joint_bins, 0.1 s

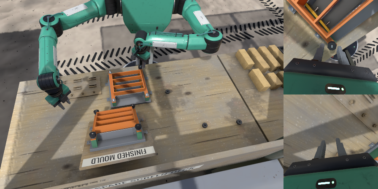R joints 97 48 -101 63 -83 87 -41, 720 -458 116, 0 0 -100, -83 56 0, 31. L joints 94 13 -94 115 92 -85 -118, 414 -44 99, 0 0 -100, -64 -77 0, 38. Torso joints 592. Base. Camera 1188 -58 953, -54 2 -84, 1 100 1

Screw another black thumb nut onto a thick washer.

128 128 128 128 128 128 128 72 129 133 129 128 130 127 143 120 128 128 128 128
